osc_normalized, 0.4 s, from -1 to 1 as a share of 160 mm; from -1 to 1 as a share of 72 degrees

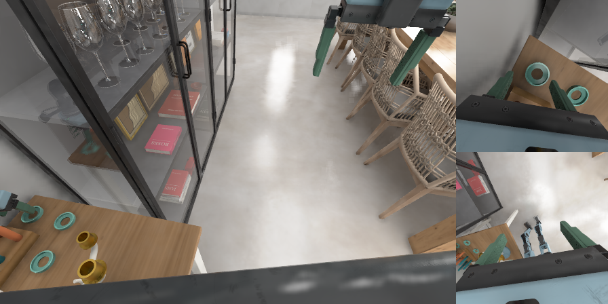R 430 -240 502, 0 -1 -100, -33 -94 1, 110. L 470 641 52, 19 1 -98, 2 -100 -1, 75. Base. Camera 131 -6 667, 65 -5 -75, -8 -100 0

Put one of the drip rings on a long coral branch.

[0.000, 0.000, 0.000, 0.000, 0.000, 0.000, -1.00, -0.001, 0.004, -0.032, -0.001, -0.001, 0.003, -0.36, 0.000, 0.000, 0.000]
